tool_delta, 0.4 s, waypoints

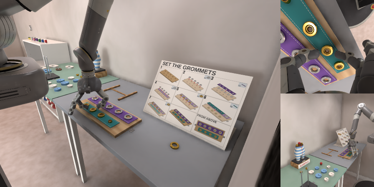R -245 398 685, 0 100 0, -99 0 -17, 39, tips 0 -32 157, 30 103 172, 0 30 160, -30 104 172. Camera 435, 1 41 91, 100 -1 0

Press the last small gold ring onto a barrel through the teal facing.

R548444485500499519502t500500500i500521485m500501500r500520486
